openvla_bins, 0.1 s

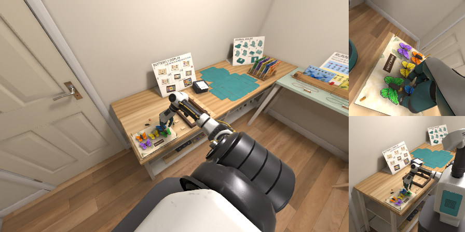R -51 71 806, -2 66 75, -88 34 -32, 11, tips 15 28 124, 16 65 125, 7 44 74, -10 40 66, -22 39 59. Base. Head -46 49. Camera 739, 0 -66 -75

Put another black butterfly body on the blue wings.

135 118 135 127 140 140 30 128 128 128 128 128 128 128 128 128 128 128 128 128 128 128 128 128 128 128 128
